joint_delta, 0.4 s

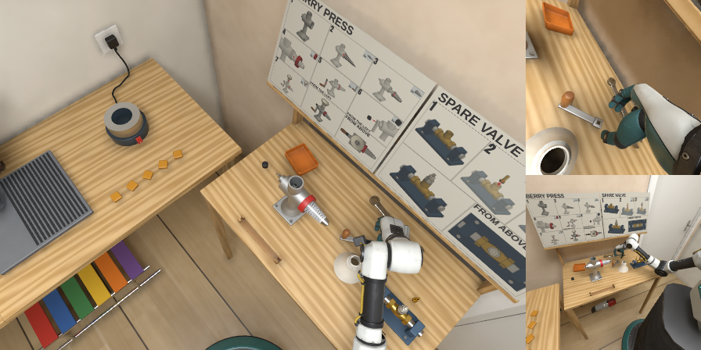R joints 26 22 100 18 -87 11, 548 -361 924, 0 2 -100, 99 -15 0, 45, tips 15 17 125, 23 77 126, 6 77 125, -10 40 66, -21 39 60. Torso joints 348. Base. Camera 183 -70 1968, 45 6 -89, 12 -99 0

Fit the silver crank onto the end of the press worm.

R469489454502575464500t500500500i500500500r500500500l500500500 B500500500
